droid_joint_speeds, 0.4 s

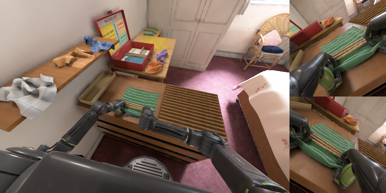R joints 42 7 -84 94 1 -81 92, 425 98 689, 10 17 -98, 99 -5 9, 2, tips 18 34 106, 19 58 109, 6 45 63, -10 43 56, -22 42 51. L joints -3 35 -9 109 36 -54 12, 442 253 690, 6 -18 -98, -98 16 -9, 3, tips 17 -35 105, 18 -60 107, 6 -45 63, -10 -43 56, -22 -41 51. Torso joints 350. Base. Head 12 50. Camera 96 18 1314, 63 13 -77, 21 -98 0

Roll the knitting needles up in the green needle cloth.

[0.02, 0.01, 0.03, 0.04, 0.05, -0.04, -0.04, 1.00, 0.000, 0.004, -0.001, -0.002, -0.001, -0.001, 0.000, 0.000, 0.002, 0.000, 0.000, 0.000, 0.000, 0.000, 0.000, 0.05, 0.02, 0.00, 0.02, 0.03, -0.10, 0.03, 1.00, 0.000, 0.000, 0.000, 0.000, 0.000, 0.000, 0.000, 0.000, 0.000, 0.000, 0.000, 0.000, 0.000, 0.000, 0.000, 0.000, 0.000, 0.000, 0.000, 0.00, 0.00]
